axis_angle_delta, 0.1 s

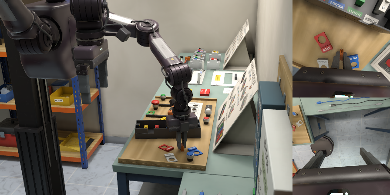R 380 -483 402, 0 0 -100, 0 -100 0, 110. L 530 -47 33, -1 1 -100, 90 43 0, 9. Base. Camera 725 -1306 711, -24 91 -35, 97 24 -4

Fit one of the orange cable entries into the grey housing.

right position: 0.0 0.0 0.0; rotation: 0.10 0.99 -0.08 0.1
left position: 0.0 0.1 1.8; rotation: -0.25 -0.20 -0.95 0.8; gripper: 0.0
base: 0.0 0.0 0.0
